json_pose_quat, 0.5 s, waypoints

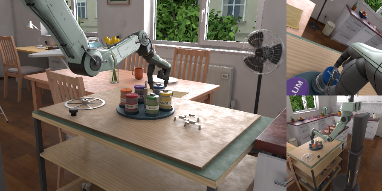R 767 60 122, 0 0 -100, 95 -31 0, 37, tips 19 18 148, 19 94 149, 8 54 76, -13 52 68. Base. Camera -305 -811 457, 71 65 -27, 67 -74 1
{"arm": {"position": [0.767, 0.060, 0.122], "rotation": [0.001, -0.811, -0.586, 0.000], "gripper": 0.037, "thumb": [0.019, 0.018, 0.148], "index": [0.019, 0.094, 0.149], "middle": [0.008, 0.054, 0.076], "ring": [-0.013, 0.052, 0.068]}, "base": [0.000, 0.000, 0.000]}

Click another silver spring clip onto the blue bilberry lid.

{"arm": {"position": [0.767, 0.061, 0.114], "gripper": 0.039, "thumb": [0.019, 0.017, 0.148], "index": [0.019, 0.095, 0.150]}}
